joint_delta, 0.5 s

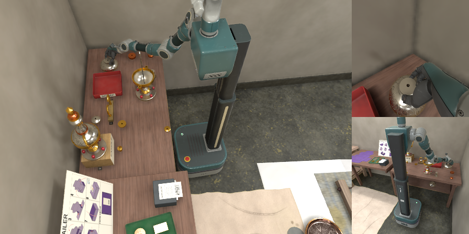R joints 23 19 32 46 22 -28 24, 598 -513 774, 51 26 -82, 45 -89 1, 29, tips 15 16 125, 15 76 125, 6 44 66, -9 40 59, -21 40 54. Torso joints 814. Base. Camera 345 866 2165, -9 -51 -86, -99 17 0

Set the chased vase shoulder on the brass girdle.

R427501498714539335498485t501523495i502478494m500501496r499502498l500502498 B500500500
